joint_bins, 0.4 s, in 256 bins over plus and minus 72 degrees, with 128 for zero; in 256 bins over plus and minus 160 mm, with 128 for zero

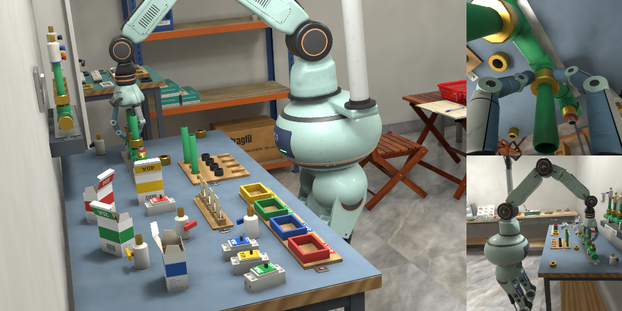R joints 5 39 91 0 45 57, 549 -49 97, 0 -1 -100, 47 -88 1, 31, tips 0 -23 146, 22 9 146, -17 15 146. Torso joints 319. Base. Camera 714 1767 574, -24 -92 -30, -96 27 -8

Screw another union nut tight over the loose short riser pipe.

128 128 128 128 128 127 39 128 103 142 162 140 151 103 152 150 128 128 128 128
